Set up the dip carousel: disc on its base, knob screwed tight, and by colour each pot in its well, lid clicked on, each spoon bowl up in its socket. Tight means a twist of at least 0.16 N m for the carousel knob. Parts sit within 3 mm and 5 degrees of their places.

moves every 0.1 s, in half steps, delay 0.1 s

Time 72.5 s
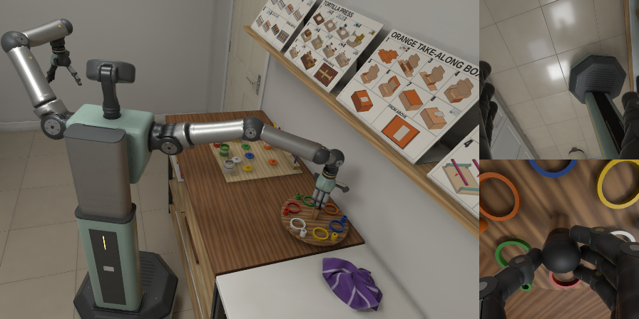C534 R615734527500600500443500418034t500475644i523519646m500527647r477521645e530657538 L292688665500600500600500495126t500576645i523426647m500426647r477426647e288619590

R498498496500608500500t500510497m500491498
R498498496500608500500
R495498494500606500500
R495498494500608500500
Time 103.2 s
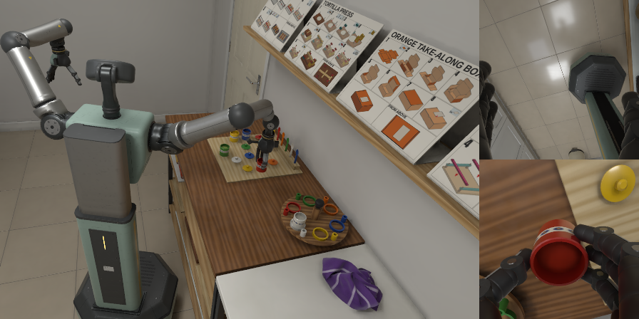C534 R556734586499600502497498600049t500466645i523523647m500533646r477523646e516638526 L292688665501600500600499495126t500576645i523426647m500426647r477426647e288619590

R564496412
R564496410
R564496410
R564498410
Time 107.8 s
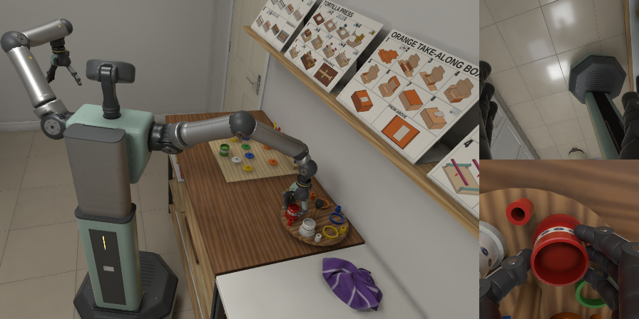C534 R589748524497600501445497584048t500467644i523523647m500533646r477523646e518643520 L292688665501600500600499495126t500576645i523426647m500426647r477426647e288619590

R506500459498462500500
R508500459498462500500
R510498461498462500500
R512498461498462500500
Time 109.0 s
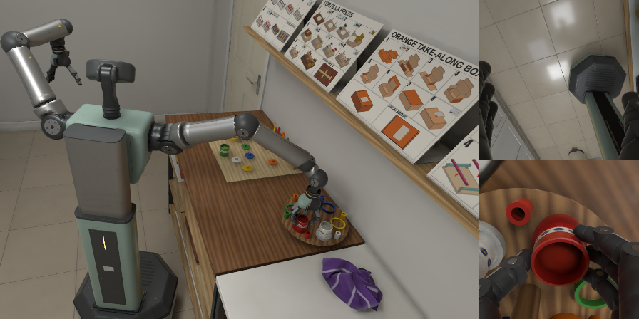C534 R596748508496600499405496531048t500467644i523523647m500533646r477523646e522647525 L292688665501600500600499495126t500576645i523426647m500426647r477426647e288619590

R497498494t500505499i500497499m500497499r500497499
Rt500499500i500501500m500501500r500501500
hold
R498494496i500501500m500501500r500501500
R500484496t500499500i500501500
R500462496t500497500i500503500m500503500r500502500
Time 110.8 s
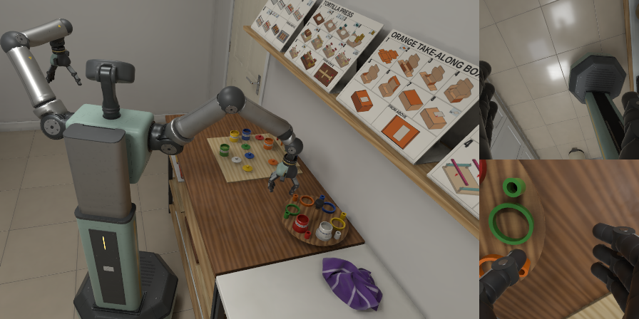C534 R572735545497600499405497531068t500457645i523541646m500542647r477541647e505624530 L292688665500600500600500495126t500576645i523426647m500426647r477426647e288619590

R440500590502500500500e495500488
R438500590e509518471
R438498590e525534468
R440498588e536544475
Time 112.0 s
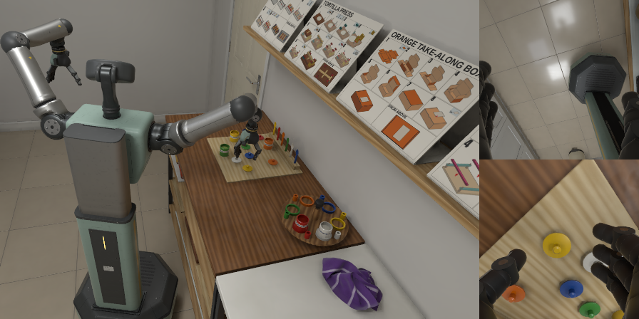C534 R534735605498600499405498531068t500457645i523541646m500542647r477541647e518636537 L292688665500600500600500495126t500576645i523426647m500426647r477426647e288619590

R440500590
R438500590e500498586
R440502588e490492587
R442508586e484494588
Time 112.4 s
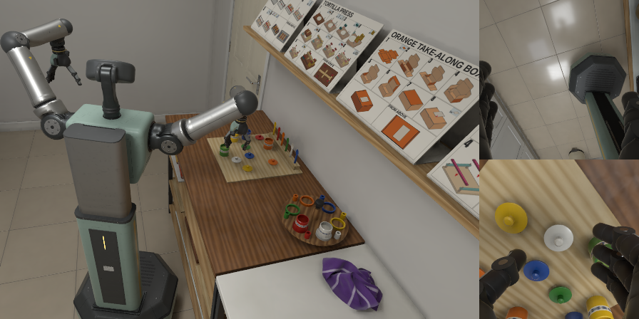C534 R521735625498600499405498532068t500457645i523541646m500542647r477541647e520637555 L292688665500600500600500495126t500576645i523426647m500426647r477426647e288619590

R445516579502498502500e482498584
R459524558
R477526532
R491516511
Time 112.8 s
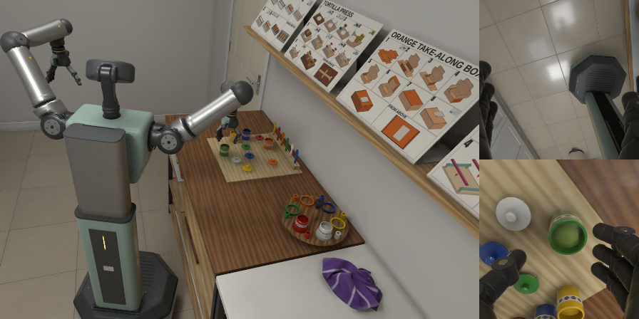C534 R510739642498600499405498531068t500457645i523541646m500542647r477541647e516637573 L292688665501600500600499495126t500576645i523426647m500426647r477426647e288619590

R498504502
R500498498
hold
R498500498
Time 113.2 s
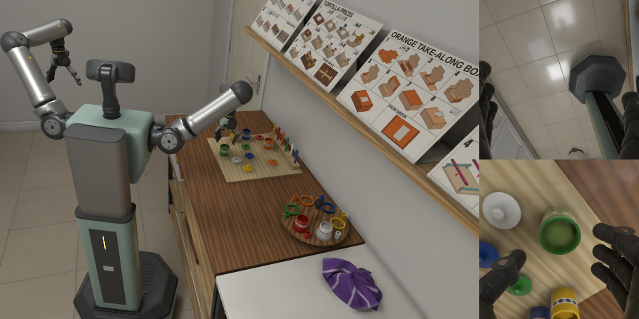C534 R509741644497600500405497531068t500457645i523541646m500542647r477541647e516637575 L292688665501600500600499495126t500576645i523426647m500426647r477426647e288619590

R498512496
R495528494t500502500i500498500m500498500r500498500
R495542494t500505500i500495500m500495500r500495500
R498548496500500498500m500495500
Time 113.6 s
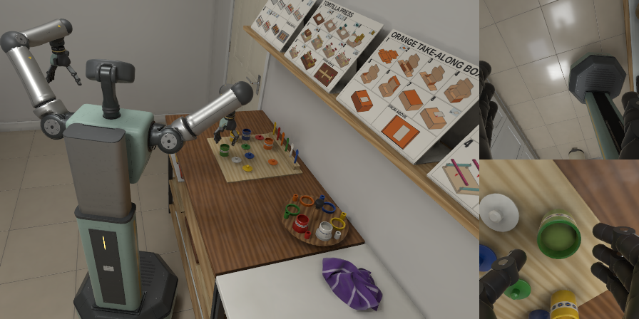C534 R508744644497600500405497531067t500457645i523541646m500542647r477541647e517639575 L292688665501600500600499495126t500576645i523426647m500426647r477426647e288619590

R500540496t500505500i500495500m500495500r500495500
R498526498t500505500i500495500m500495500r500495500
R498512498t500505500i500495500m500495500r500495500
Rt500505500i500495500m500495500r500495500
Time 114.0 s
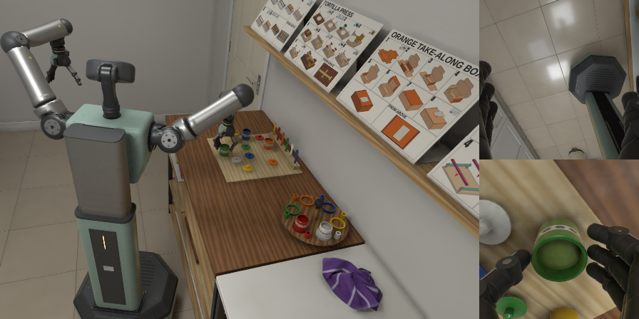C534 R508753644498600499405498531056t500462645i523535647m500536647r477535647e518642579 L292688665501600500600499495126t500576645i523426647m500426647r477426647e288619590

Rt500505500i500495500m500495500r500495500
Rt500499500i500495500m500499500r500495500
R500498498t500499500i500495500r500495500
Ri500495500r500495500
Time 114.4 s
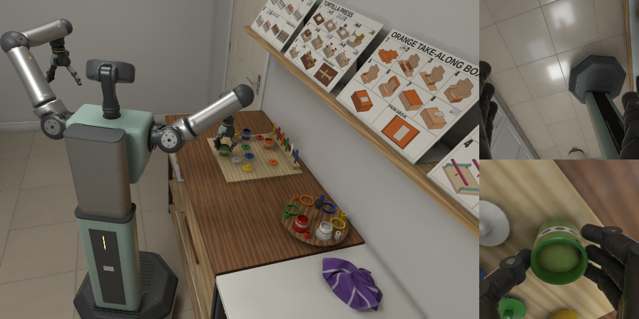C534 R508754644498600500405498531051t500465645i523530647m500533647r477529647e518643579 L292688665501600500600499495126t500576645i523426647m500426647r477426647e288619590

Ri500495500r500495500
Ri500495500r500495500
Ri500495500r500495500
Ri500500499r500495500
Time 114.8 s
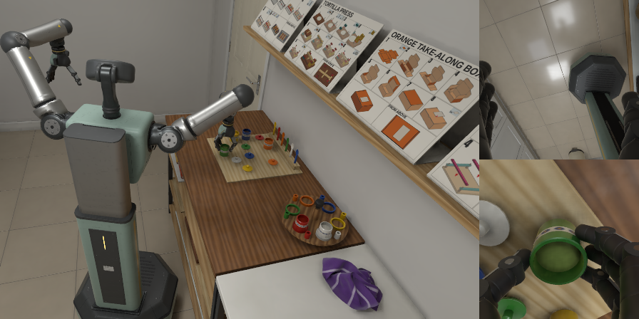C534 R508753644498600500405498531052t500464645i523524647m500533647r477523647e518643579 L292688665501600500600499495126t500576645i523426647m500426647r477426647e288619590

Rt500506499i500498499m500497499r500498499
Rt500512498i500495499m500494499r500496499
R500496496t500517496i500492498m500492498r500494497
R500478496r500493498
R503460494t500516497i500492498m500491499r500492498
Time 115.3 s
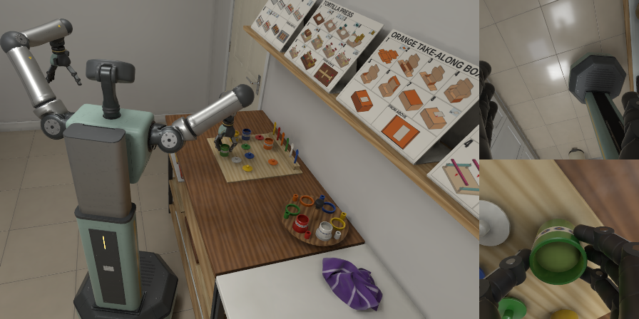C534 R508753644498600500405498531049t500466645i523523646m500532646r477522647e518643579 L292688665501600500600499495126t500576645i523426647m500426647r477426647e288619590

R518448474
R535448449
R552464429
R561484418e519504420
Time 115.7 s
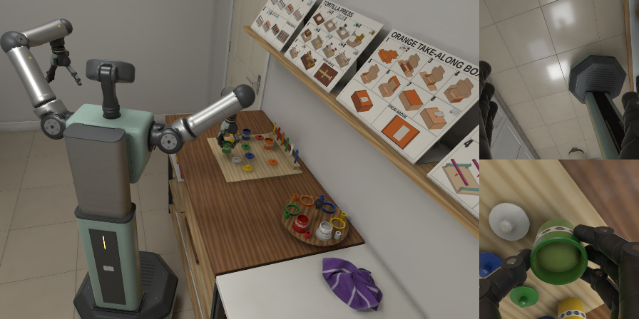C534 R512744638498600500405498531048t500466645i523523646m500532647r477522647e520640569 L292688665501600500600499495126t500576645i523426647m500426647r477426647e288619590

R564494414e513504422
R564496414e505502423
R561496416e496496430
R562494414e488488435
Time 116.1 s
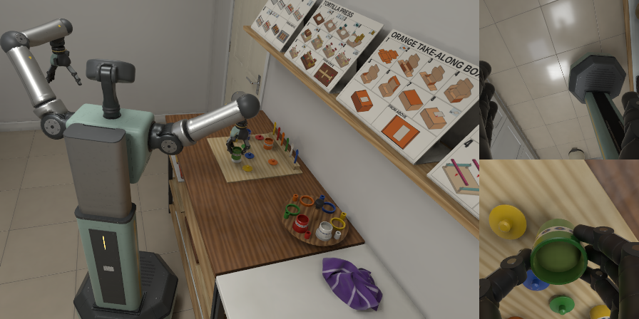C534 R525742620497600500405497531048t500466645i523523646m500532647r477522647e523641551 L292688665501600500600499495126t500576645i523426647m500426647r477426647e288619590

R561494416e483484441
R562496414e481484448
R562496414e480484454
R563494416e478484460
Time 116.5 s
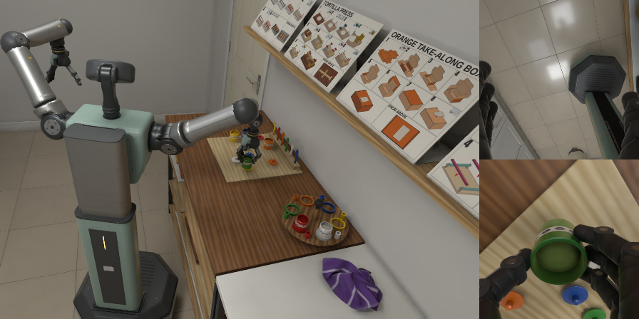C534 R539742602497600500405497531048t500466645i523523646m500532647r477522647e519638536 L292688665501600500600499495126t500576645i523426647m500426647r477426647e288619590

R561494418
R561494416
R560496414
R560496414
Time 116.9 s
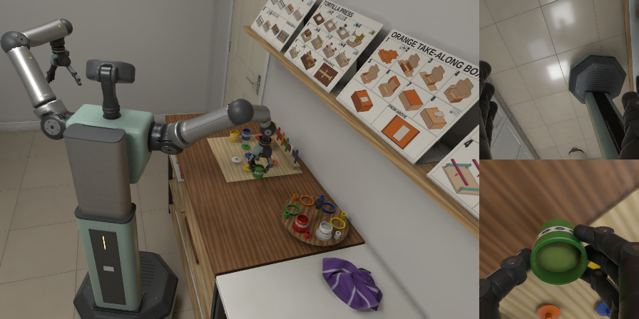C534 R553741584497600500405497531048t500466645i523523646m500532647r477522647e515636527 L292688665501600500600499495126t500576645i523426647m500426647r477426647e288619590

R563494416
R561494416
R561494416
R560494414
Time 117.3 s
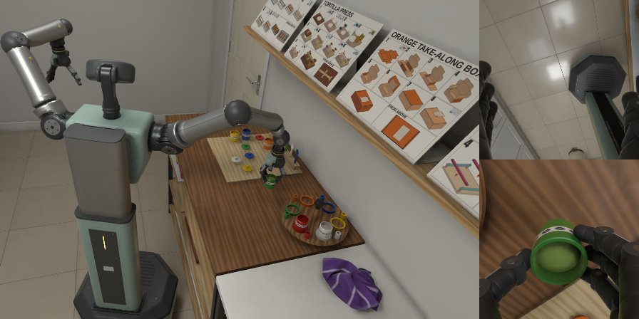C534 R566741566497600500405497531048t500466645i523523646m500532647r477522647e513635524 L292688665501600500600499495126t500576645i523426647m500426647r477426647e288619590

R560496414
R561496416
R559496418
R553496425
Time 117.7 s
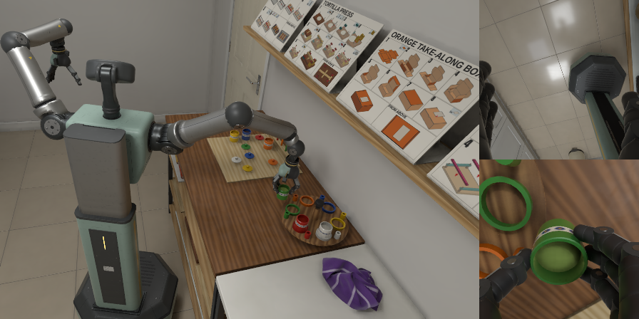C534 R580741547497600501405497531048t500466645i523523646m500532647r477522647e514637524 L292688665501600500600499495126t500576645i523426647m500426647r477426647e288619590

R541496440
R528494457
R512496479
R501496494
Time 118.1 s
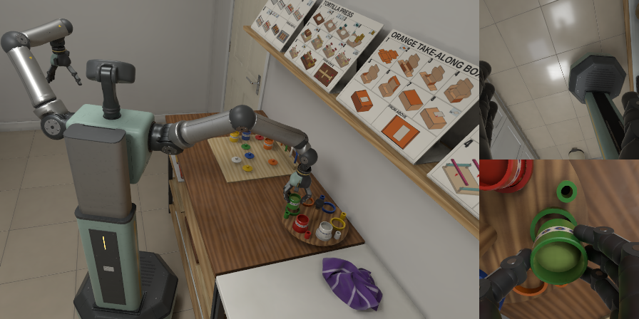C534 R590740534497600501405497531048t500466645i523523646m500532647r477522647e517640525 L292688665501600500600499495126t500576645i523426647m500426647r477426647e288619590

R498496498498500498500
hold
hold
R498498498
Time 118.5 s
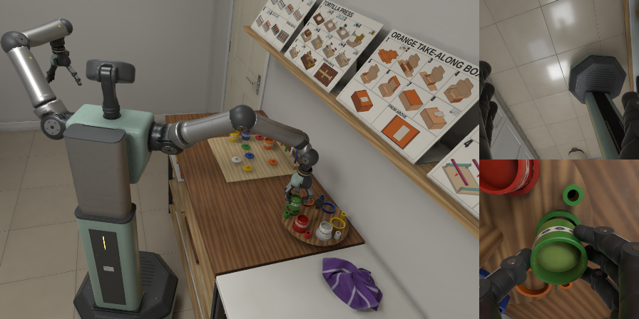C534 R590740533498600499405498531048t500466645i523523646m500532647r477522647e518640526 L292688665501600500600499495126t500576645i523426647m500426647r477426647e288619590

R498502496502500500500
R499506494502500502500
R500508496
R498508498500500502500
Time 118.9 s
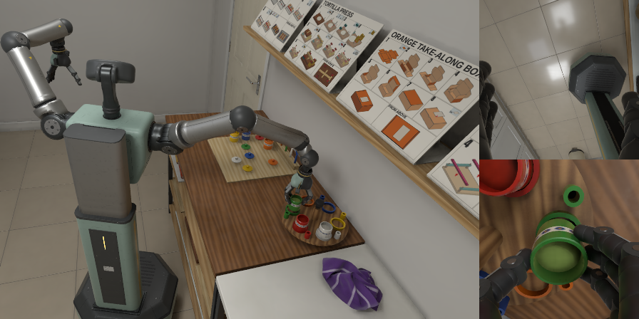C534 R591741533497600500405497531048t500466645i523523646m500532647r477522647e518641525 L292688665501600500600499495126t500576645i523426647m500426647r477426647e288619590

R496508498
R498508498
R498508498
R498506498
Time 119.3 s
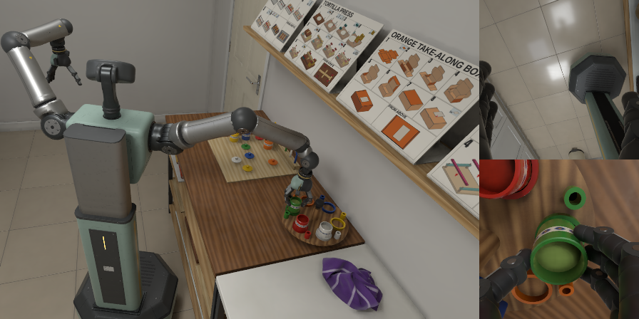C534 R591744533496600500405496531048t500466645i523523646m500532647r477522647e519643526 L292688665500600500600500495126t500576645i523426647m500426647r477426647e288619590

R498508498
R498512496
R498512496
hold
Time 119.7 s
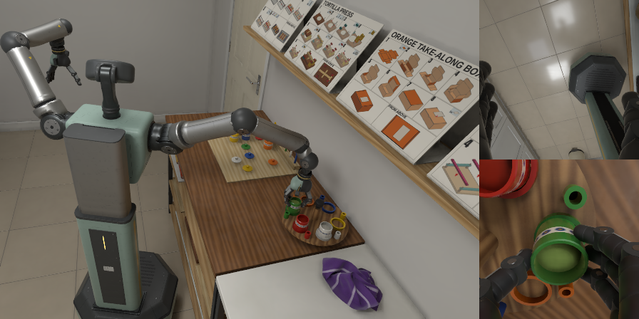C534 R591745533497600500405497531048t500467645i523523646m500532647r477523647e519643525 L292688665501600500600499495126t500576645i523426647m500426647r477426647e288619590

hold
hold
R497506494504500504500
R499502494510502503500
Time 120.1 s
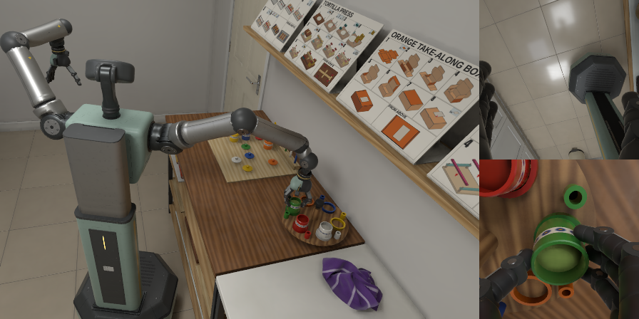C534 R591745533497600500405497531048t500467645i523523646m500532647r477523647e519643525 L292688665501600500600499495126t500576645i523426647m500426647r477426647e288619590

R499502494510502503500
R498506496506500503500
R498512498
R496516498
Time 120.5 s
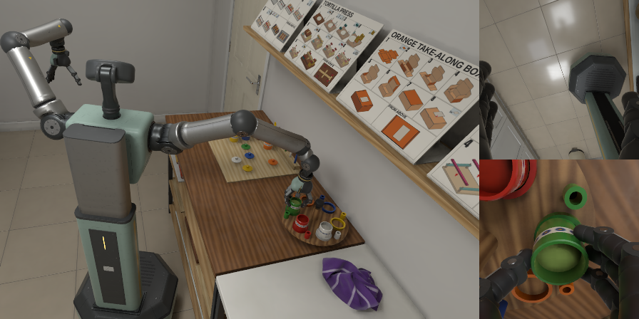C534 R591745533495600506405494531048t500467645i523523646m500532647r477523647e519644523 L292688665501600500600499495126t500576645i523426647m500426647r477426647e288619590

R496518498
R498516496
hold
hold
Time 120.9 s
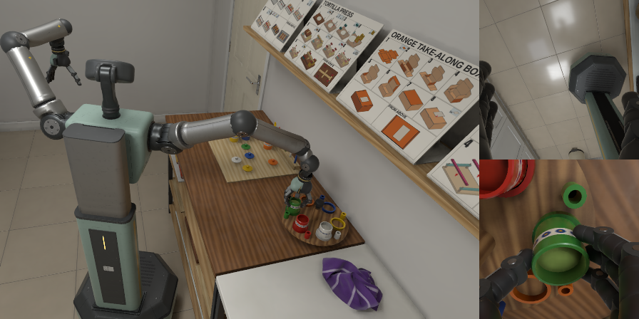C534 R591745533496600506405494531048t500467644i523522646m500532647r477523647e519645523 L292688665501600500600499495126t500576645i523426647m500426647r477426647e288619590

R497498494
R498486496
R500486498
hold
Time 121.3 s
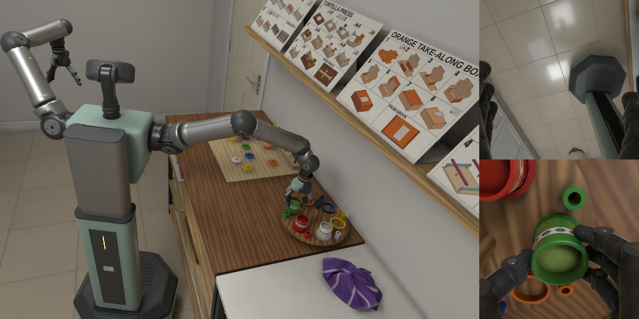C534 R590745533495600506405493531048t500467645i523522646m500532647r477523647e519644523 L292688665501600500600499495126t500576645i523426647m500426647r477426647e288619590

R496494498
hold
hold
hold
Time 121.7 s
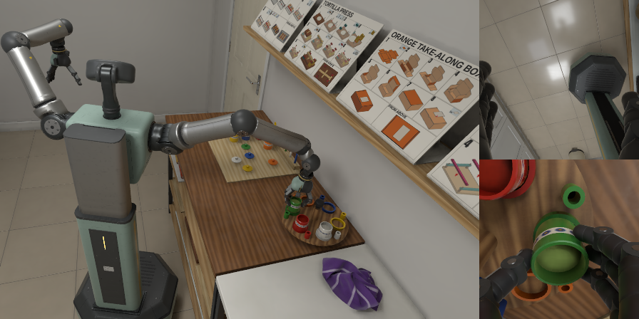C534 R590744533495600506405493531048t500467645i523522646m500532647r477523647e519644523 L292688665501600500600499495126t500576645i523426647m500426647r477426647e288619590

R498496500502500500500
R496494502504500500500
R496496502504500500500
R498502500
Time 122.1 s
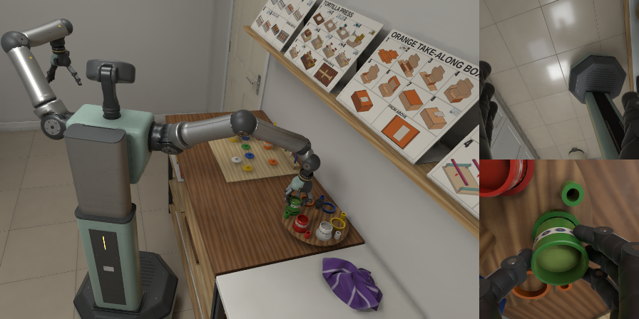C534 R590743534495600508405492531048t500467645i523522646m500532647r477523647e519643523 L292688665500600500600500495126t500576645i523426647m500426647r477426647e288619590

R498506498502500500500
R498508498
R498508498
R498508498
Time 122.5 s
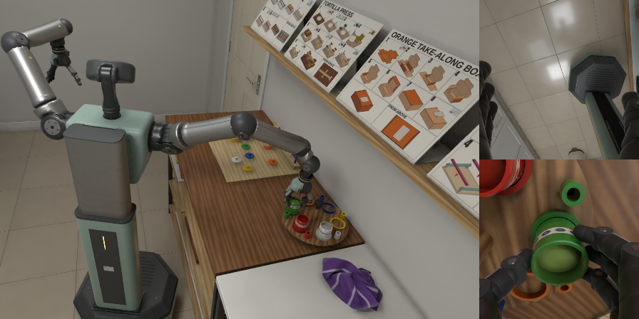C534 R590745534495599509405492531048t500467645i523522646m500532647r477523647e519645522 L292688665501600500600499495126t500576645i523426647m500426647r477426647e288619590

R498508498
R498508498
R498506498
hold
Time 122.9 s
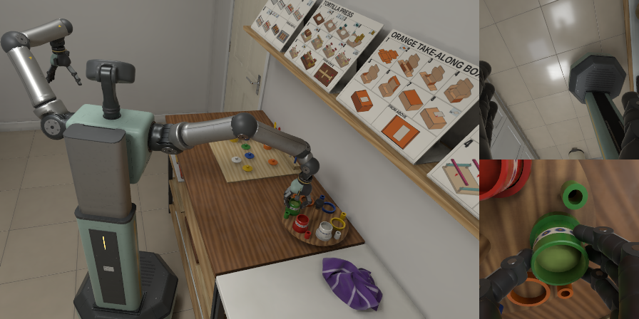C534 R590748534494599509405492531048t500467645i523522646m500532647r477523647e519646522 L292688665501600500600499495126t500576645i523426647m500426647r477426647e288619590

hold
Rt500508499i500496499m500495499r500496499
R498498498t500501500i500500501m500500501r500499500
Rt500499500i500501500m500501500r500501500
R498498498
R498494498t500499500i500501500m500501500r500501500
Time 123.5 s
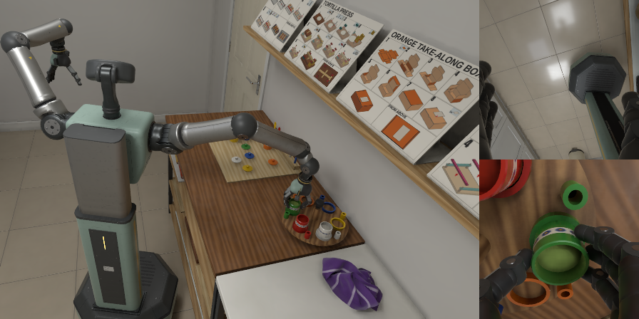C534 R590748534495599509405492531051t500465645i523524647m500534647r477524647e519646522 L292688665501600500600499495126t500576645i523426647m500426647r477426647e288619590

R498484498t500499500i500501500m500501500r500501500
R498462498t500495500i500506500m500505500r500505500
R498444498t500491500i500514499m500508500r500512499
R498446498t500491500i500515500m500508500r500515499
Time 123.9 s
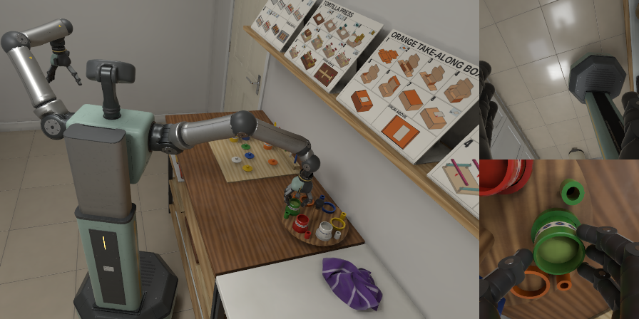C534 R590742534495599509405492531057t500462645i523528647m500537647r477527648e519644522 L292687665500600500600500495126t500576645i523426647m500426647r477426647e288619590

R498458498t500495500m500504499
R498454498t500499500i500505500
R498442498t500501500m500499500r500502500
R498440498
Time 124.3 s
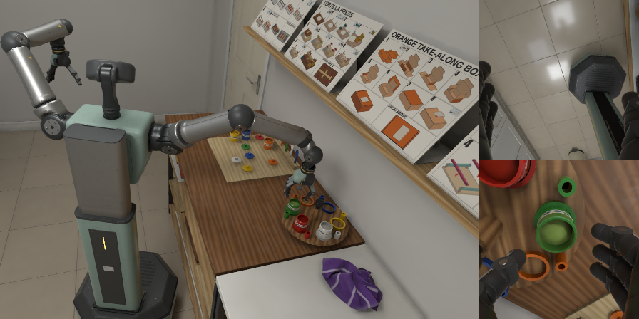C534 R591732534495599509405492531068t500456645i523540647m500542646r477540647e516639524 L292688665500600500600500495126t500576645i523426647m500426647r477426647e288619590

R498448498m500499500
R498468498t500501500m500499500
R498488498
hold
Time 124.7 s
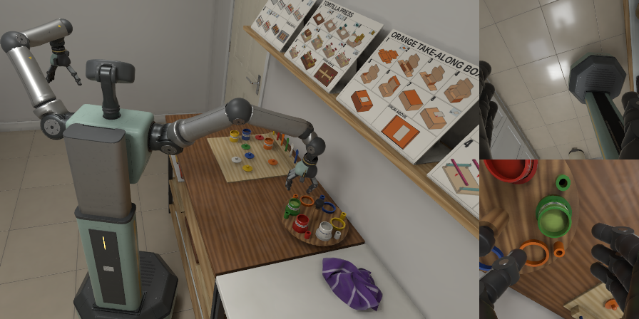C534 R590723534495599509405492531066t500457645i523541647m500541647r477541647e514634527 L292688665501600500600499495126t500576645i523426647m500426647r477426647e288619590

hold
B500500501
B502501511
B506501528
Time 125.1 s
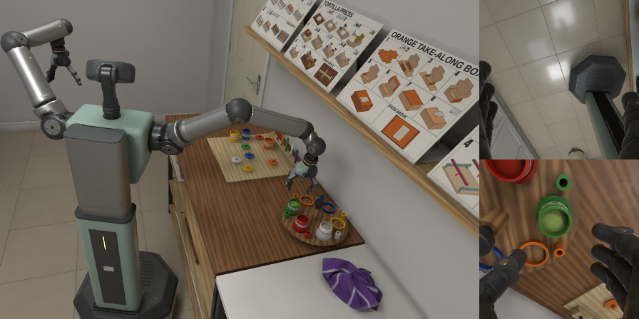C534 R591723535495599509405492531066t500457645i523541647m500541647r477541647e514634527 L292688665500600500600500495126t500576645i523426647m500426647r477426647e288619590

B510502544
B511503553
B511503554
B510502545
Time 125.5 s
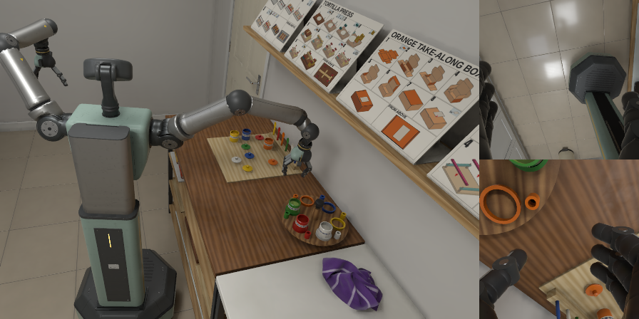C534 R588723567493599508402492517066t500457645i523541647m500541647r477541647e513634545 L274688655500600500600500509126t500576645i523426647m500426647r477426647e282619582

B506502528
hold
hold
hold
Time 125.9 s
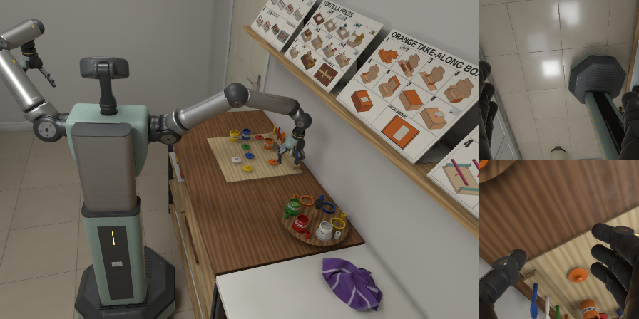C534 R585723582493599507401492511066t500457645i523541647m500541647r477541647e511634560 L266688648501600500599499516126t500576645i523426647m500426647r477426647e277619574

hold
hold
hold
hold
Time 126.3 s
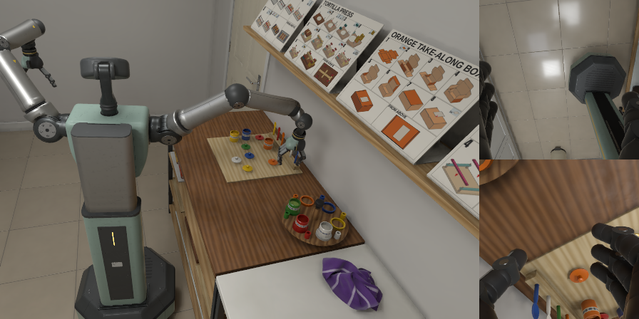C534 R585723582493599508401492510066t500457645i523541647m500541647r477541647e511634560 L266688648500600500599500516126t500576645i523426647m500426647r477426647e277619574

hold
hold
hold
R496500518500506500500t500499500i500501500m500501500r500501500
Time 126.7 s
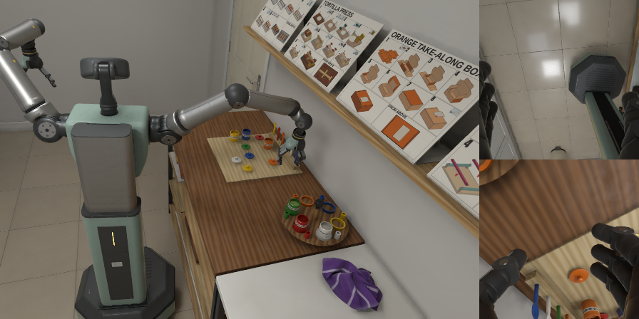C534 R585723582493599508401492511066t500457645i523541647m500541647r477541647e511634559 L266687648500600500599500516126t500576645i523426647m500426647r477426647e277619574

R492504543498514500500
R488510567496524500500
R484514588496530500500
R483516600496534500500
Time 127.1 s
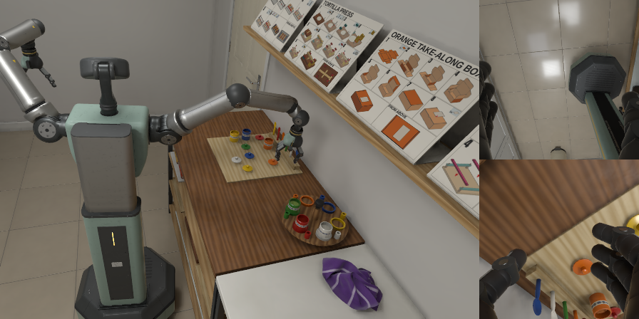C534 R583725594494600507403492524067t500457645i523541647m500541647r477541647e513636563 L266688648500600500599499516126t500576645i523426647m500426647r477426647e277619574

R484516604498536500500
R484516604498534500500
R484516604498534500500
R484514604498536500500
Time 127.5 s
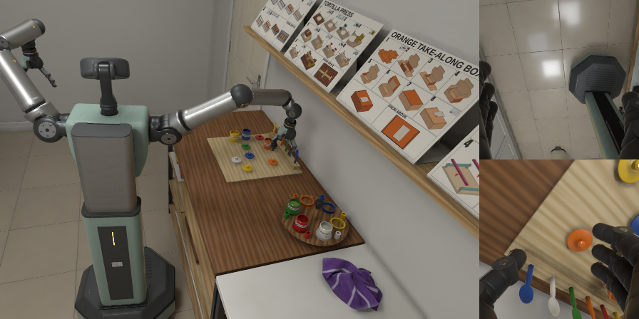C534 R580729617495600505413493549067t500457645i523541647m500541647r477541647e516640573 L266688648500600500599500516126t500576645i523426647m500426647r477426647e277619574

R484514606498536500500
R484516604498534498500
R484516604498534498500
R483516602498536500500
